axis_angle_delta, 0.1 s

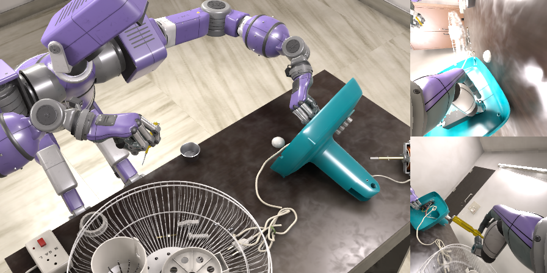R 519 -11 292, 48 39 -78, 52 60 61, 2, tips 19 34 106, 19 57 108, 6 45 63, -10 43 55. L 543 512 55, 82 18 -55, -22 97 -1, 5, tips 15 -32 125, 16 -61 125, 6 -44 74, -10 -41 66. Camera 1203 -369 1143, -55 40 -73, 61 79 -3

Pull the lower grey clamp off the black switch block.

right gripper: 0.1; thumb: 0.1 0.6 -0.2; index: 0.2 -0.8 -0.4; middle: 0.0 0.0 0.0; ring: 0.0 0.0 0.0
left position: 0.1 0.1 0.0; gripper: 0.5; thumb: 0.0 0.0 0.0; index: 0.0 0.0 0.0; middle: 0.0 0.0 0.1; ring: 0.0 0.0 0.1
